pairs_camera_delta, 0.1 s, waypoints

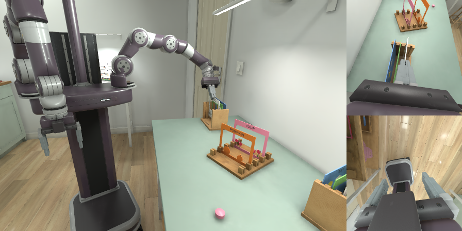R -392 115 645, 0 94 35, -86 17 -48, 94. L 225 -105 1010, 11 91 -40, -99 6 -14, 1. Base. Camera 1212, 0 -94 -35

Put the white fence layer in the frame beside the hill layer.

R: position x=-1 y=+0 z=+0 rotation rx=+0.0 ry=+0.0 rz=-0.1 | L: position x=+0 y=+11 z=+4 rotation rx=+1.5 ry=-0.1 rz=+0.0 grip=-1 | base forward=+0 left=+0 turn_left=-0.1
